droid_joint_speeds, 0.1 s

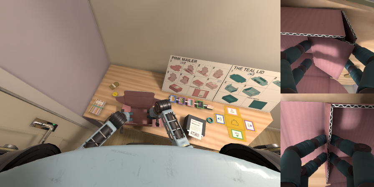R joints -11 -3 -18 97 1 -81 -73, 351 -87 49, 8 15 -98, 1 99 16, 0, tips 19 -6 128, 19 7 129, -19 7 130, -19 -6 130. L joints -14 19 -39 110 -10 -70 -47, 345 106 71, 40 -1 -92, 3 100 0, 54, tips 19 36 131, 19 -34 131, -19 -36 131, -19 37 132. Torso joints 871. Base. Head 0 60. Camera 118 0 774, 50 0 -87, 0 -100 0

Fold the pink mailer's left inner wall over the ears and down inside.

[0.00, 0.00, 0.00, 0.00, 0.00, 0.00, 0.00, 1.00, 0.000, 0.000, 0.000, 0.000, 0.000, 0.000, 0.000, 0.000, 0.000, 0.000, 0.000, 0.000, 0.00, 0.01, 0.02, 0.02, 0.04, -0.02, -0.01, 0.66, 0.000, 0.000, 0.000, 0.000, 0.000, 0.000, 0.000, 0.000, 0.000, 0.000, 0.000, 0.000, 0.000, 0.000, 0.000, 0.00, 0.00, 0.00]
